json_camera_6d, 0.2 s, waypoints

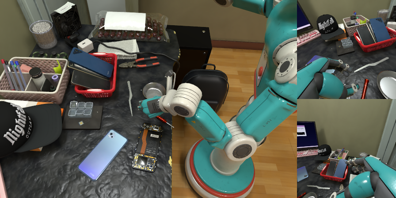R 59 -351 675, -18 98 2, -98 -18 4, 63, tips 10 -8 81, 14 69 82, 3 70 83, -8 70 80, -19 69 68. L 4 10 652, -2 -4 100, 96 -28 1, 19, tips 10 -17 82, 15 -45 83, 4 -45 82, -7 -27 44, -14 -26 40. Camera 632, 2 -60 -80
{"right": {"position": [0.059, -0.351, 0.675], "rotation": [-0.047, 0.010, -0.999, -0.983, -0.179, 0.045], "gripper": 0.063, "thumb": [0.010, -0.008, 0.081], "index": [0.014, 0.069, 0.082], "middle": [0.003, 0.070, 0.083], "ring": [-0.008, 0.070, 0.080], "little": [-0.019, 0.069, 0.068]}, "left": {"position": [0.004, 0.010, 0.652], "rotation": [-0.277, -0.960, -0.044, 0.961, -0.278, 0.006], "gripper": 0.019, "thumb": [0.010, -0.017, 0.082], "index": [0.015, -0.045, 0.083], "middle": [0.004, -0.045, 0.082], "ring": [-0.007, -0.027, 0.044], "little": [-0.014, -0.026, 0.040]}}

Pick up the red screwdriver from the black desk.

{"right": {"position": [0.059, -0.350, 0.675], "rotation": [-0.046, 0.010, -0.999, -0.983, -0.180, 0.044], "gripper": 0.063, "thumb": [0.010, -0.008, 0.081], "index": [0.014, 0.069, 0.082], "middle": [0.003, 0.070, 0.083], "ring": [-0.008, 0.070, 0.080], "little": [-0.019, 0.069, 0.068]}, "left": {"position": [0.006, 0.015, 0.677], "rotation": [-0.440, -0.885, 0.155, 0.896, -0.421, 0.141], "gripper": 0.019, "thumb": [0.010, -0.016, 0.082], "index": [0.015, -0.045, 0.083], "middle": [0.004, -0.046, 0.082], "ring": [-0.007, -0.027, 0.044], "little": [-0.014, -0.026, 0.040]}}
